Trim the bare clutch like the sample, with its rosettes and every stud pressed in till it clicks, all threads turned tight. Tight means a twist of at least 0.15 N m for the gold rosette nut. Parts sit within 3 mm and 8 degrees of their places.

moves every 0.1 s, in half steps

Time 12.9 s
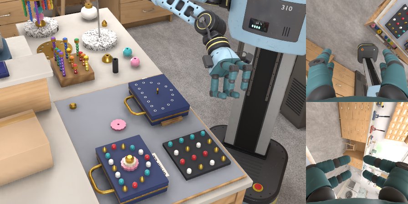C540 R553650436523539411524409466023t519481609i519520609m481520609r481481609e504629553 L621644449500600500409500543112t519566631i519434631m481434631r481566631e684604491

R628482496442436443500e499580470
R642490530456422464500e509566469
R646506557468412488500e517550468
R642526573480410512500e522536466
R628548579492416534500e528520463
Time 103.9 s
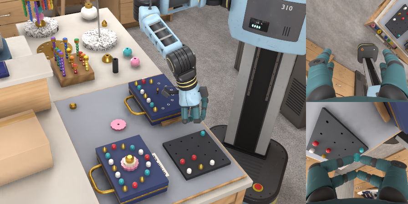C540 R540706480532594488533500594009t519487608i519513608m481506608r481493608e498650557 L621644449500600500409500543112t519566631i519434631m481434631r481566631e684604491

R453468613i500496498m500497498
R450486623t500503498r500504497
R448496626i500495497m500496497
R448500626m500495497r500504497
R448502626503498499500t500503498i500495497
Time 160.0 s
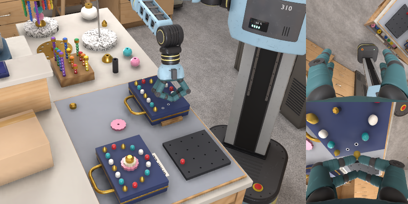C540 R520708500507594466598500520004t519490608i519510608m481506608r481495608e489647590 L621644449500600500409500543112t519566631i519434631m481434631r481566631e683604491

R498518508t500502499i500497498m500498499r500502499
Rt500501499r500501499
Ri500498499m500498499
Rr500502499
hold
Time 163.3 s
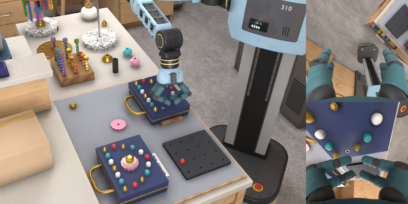C540 R520709497507594467597500523020t519481608i519517607m481515608r481485609e489646586 L621644449500600500410500543112t519566631i519434631m481434631r481566631e683604491

R525480378500472500500r500495500
R526492367498468499500t500500501
R528496363497468501500
R528498363497468501500
R528498363497468501500
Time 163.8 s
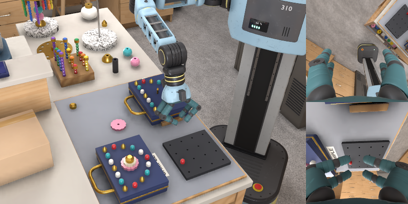C540 R525706470515594470590500543022t519481609i519519609m481519609r481480609e496646560 L621644449500600500410500543112t519566631i519434631m481434631r481566631e683604491

R528508368497466501500
R527526374497466501500
R524550397497470501500
R516574434497476501500
R510580467497484501500
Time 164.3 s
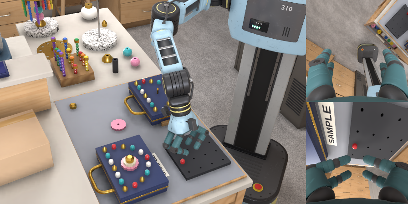C540 R531713447522594474578499562022t519481609i519519609m481519609r481480609e514653537 L621644449500600500409500543112t519566631i519434631m481434631r481566631e684604491

R504574488
R500556500
R499532502
hold
hold
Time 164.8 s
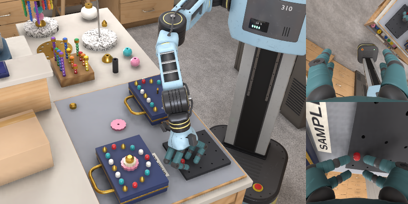C540 R531724445522594474576500565022t519481609i519519609m481519609r481480609e519658535 L621644449500600500409500543112t519566631i519434631m481434631r481566631e684604491

hold
hold
R498500504t500505500i500495500m500495500r500505500
R498504504
Rt500505500m500495500
Rt500505500i500495500m500495500r500505500
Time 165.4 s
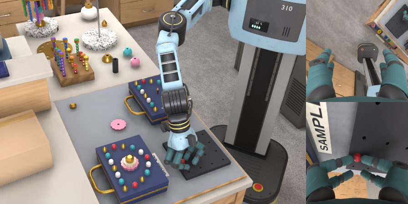C540 R531724445522594474576500565012t519486609i519515609m481514609r481485609e519658535 L621644449500600500409500543112t519566631i519434631m481434631r481566631e684604491

Rt500505500m500495500
Rt500499500i500501500m500495500r500504500
Ri500501500m500495500r500504500
R501502503498500499500m500495500r500504500
Rm500495500r500504501
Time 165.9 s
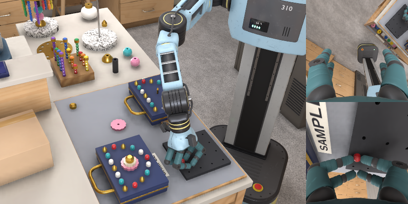C540 R531724445522594474576500565011t519487608i519514608m481507609r481491609e519658535 L621644449500600500409500543112t519566631i519434631m481434631r481566631e684604491

Rr500504501
Rm500500499r500501500
Rt500501499i500498499m500498497r500502497
Rt500503499i500495498m500495496r500504496
Rt500504498i500494497m500494496r500505496
R500492504
R500482504r500505497
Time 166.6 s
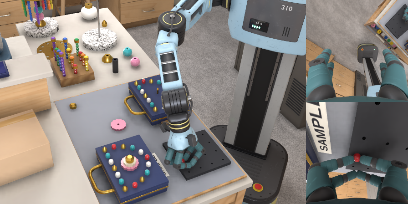C540 R531724445522594474576500565009t519488608i519512608m481505608r481493608e518659535 L621644449500600500409500543112t519566631i519434631m481434631r481566631e684604491

R501458503t500502500i500497499m500497498r500503498
R500436504500498500500t500501500i500499500m500498499r500502499
R500414513500488500500
R499406529500476500500i500498499
R495418554500464500500i500497498m500497498
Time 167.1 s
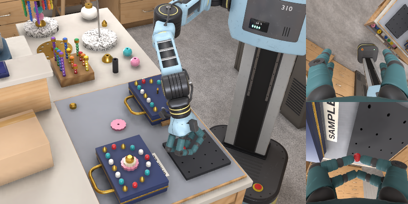C540 R531710447524594475571501570009t519488609i519513609m481505609r481493609e515653537 L621644449500600500409500543112t519566631i519434631m481434631r481566631e684604491

R488438579500456500500t500502499i500496498m500496498r500503498
R482462601500452500500m500496497r500504497
R478482612503450499500t500503498i500495497m500495497r500505497e436488577
R478494617503450499500
R479498620503452499500t500504498i500494497m500494496r500506496
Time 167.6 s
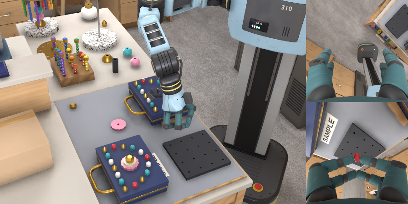C540 R527703465529594483547501588008t519488608i519512608m481505608r481493608e502648551 L621644449500600500409500543112t519566631i519434631m481434631r481566631e684604491

R479500620503452499500
R477502619503452499500
R475502618503450499500i500494496
R476506616503450499500
R478518608503456499500
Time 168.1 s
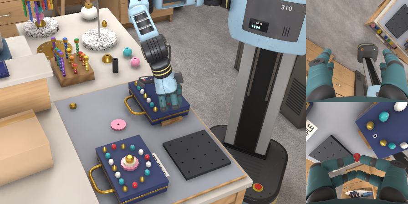C540 R522704489533594494515501599008t519488608i519512608m481504608r481493608e493649569 L621644449500600500409500543112t519566631i519434631m481434631r481566631e683604491

R481530594501462498500
R487542565501474498500
R492546537
R498534517i500495497m500495497r500505497
Rt500502499i500497498m500497498r500503498
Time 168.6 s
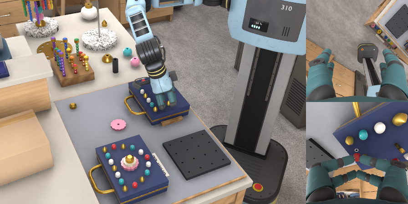C540 R519712502535594500497501600008t519488608i519512609m481505609r481493608e490652577 L621644449500600500409500543112t519566631i519434631m481434631r481566631e683604491

Ri500498499m500497499r500503499
hold
Rm500497498
Ri500497498
R500502500
R501506498
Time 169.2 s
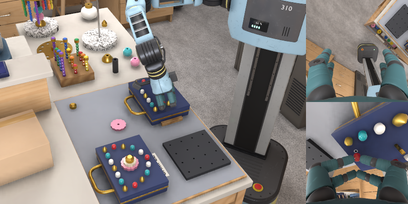C540 R519712502534594500497500600009t519488609i519513609m481505609r481493609e490652578 L621644449500600500409500543112t519566631i519434631m481434631r481566631e683604491

R501512498
R501516498
R502516501
hold
hold
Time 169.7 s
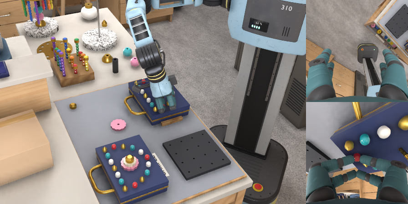C540 R519715502534594500497500600008t519488609i519513609m481505609r481493609e491653577 L621644449500600500409500543112t519566631i519434631m481434631r481566631e683604491

hold
Rt500503498i500494497m500494496r500506496
R500500504t500508495i500488491m500488490r500512490
R502498505t500513489i500481482m500481480r500519480
R501500503t500517483i500476473m500477470r500523471
R501516503t500517483m500477470r500523470
R501532503t500516487i500478477m500478473r500522474
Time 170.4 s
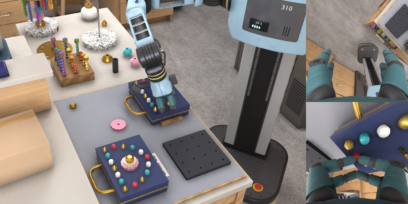C540 R519715502534594500497501600004t519490606i519510607m481503608r481494608e491653577 L621644449500600500409500543112t519566631i519434631m481434631r481566631e683604491

R500538504r500522474
Rt500516485i500477475m500478471r500523472
Rt500516486
hold
hold
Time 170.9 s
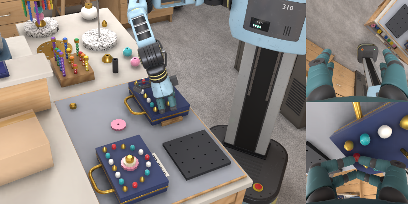C540 R519716502532595499497502600004t519490605i519510605m481503608r481494608e491653577 L622644449500600500409500543112t519566631i519434631m481434631r481566631e683604491

R498516504t500513491i500482484m500481479r500519480
R498500504t500505497i500493495m500492494r500508494
R498476504t500499500i500501500m500501500r500499500
R492452503502498496500t500497500i500503500m500503500r500497500
R463434497500490504500t500495500i500505500m500505499r500496499e499470493
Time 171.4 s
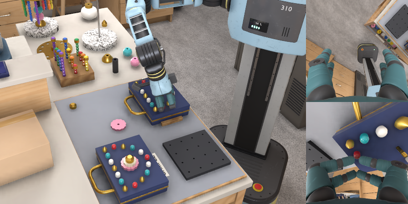C540 R519713501533594501497500600007t519488606i519511605m481505609r481492609e491652577 L621644449500600500409500543112t519566631i519434631m481434631r481566631e683604491

R432434488499478515500t500486505i500514505m500520501r500483501
R399452477498468521500t500486506i500514506m500521504r500481504
R378476471498464526500i500511506m500517504
R367492470495462527500i500506503
R364502471492462528500t500498501i500503502
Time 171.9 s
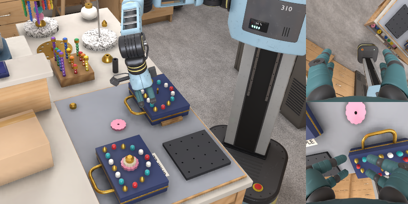C540 R499704497520598505477500597037t519473612i519526612m481527612r481473612e492648571 L621644449500600500409500543112t519566631i519434631m481434631r481566631e683604491

R372520472492462528500i500502501
R385544474491464527500
R417570482492466525500i500501500
R451586490491472522500
R479586498
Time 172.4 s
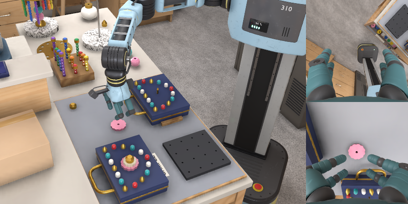C540 R477716491502600501452500588040t519472613i519528613m481528613r481472612e494651565 L621644449500600500409500543112t519566631i519434631m481434631r481566631e683604491

R494570499495490509500
R499544502
R502522501
hold
hold
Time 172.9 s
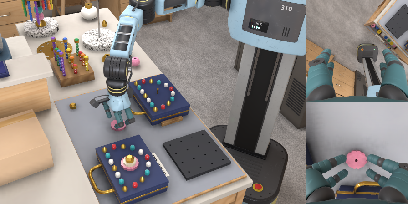C540 R476723491500600500450500587040t519472613i519528613m481528613r481472612e494654565 L621644449500600500409500543112t519566631i519434631m481434631r481566631e683604491

hold
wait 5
R502510501
R500522500
R500530500
R500528500
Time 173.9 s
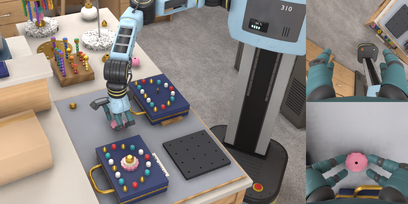C540 R476726491500600500450500587040t519472613i519528613m481528613r481472612e495655564 L621644449500600500409500543112t519566631i519434631m481434631r481566631e683604491

R501518503
hold
hold
Rm500501500
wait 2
Rt500503497i500497497m500497497r500503497
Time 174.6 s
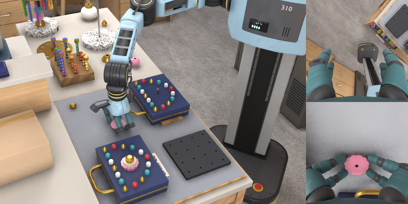C540 R476728491500600500450500587040t519472612i519528612m481528612r481472612e495656564 L621644449500600500409500543112t519566631i519434631m481434631r481566631e683604491

hold
hold
R502500501t500501500i500499500m500499500r500501500
Rt500502500i500496499m500496499r500504499
hold
hold
Ri500497499r500503499
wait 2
R502492501
R502478501
